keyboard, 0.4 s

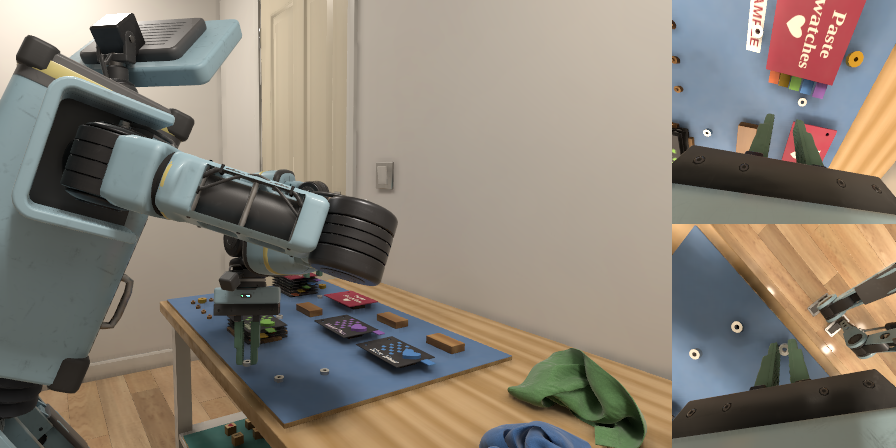R -153 325 800, 1 97 -22, -100 0 -4, 13. L -60 270 1248, 0 100 1, 85 0 53, 28. Base. Camera 358, 0 11 99, 100 -1 0

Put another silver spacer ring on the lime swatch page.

R> a6 r32 w63 q7 x13
